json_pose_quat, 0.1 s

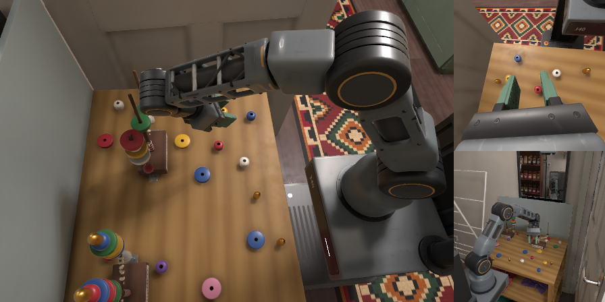R 418 -181 162, -69 -21 -69, -29 96 -1, 39. Base. Camera 478 187 716, -9 -43 -90, -99 9 6
{"arm": {"position": [0.418, -0.181, 0.162], "rotation": [0.387, 0.131, -0.911, 0.060], "gripper": 0.039}, "base": [0.000, 0.000, 0.000]}

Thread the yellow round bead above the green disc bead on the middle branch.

{"arm": {"position": [0.413, -0.191, 0.154], "rotation": [0.387, 0.054, -0.920, 0.024]}}
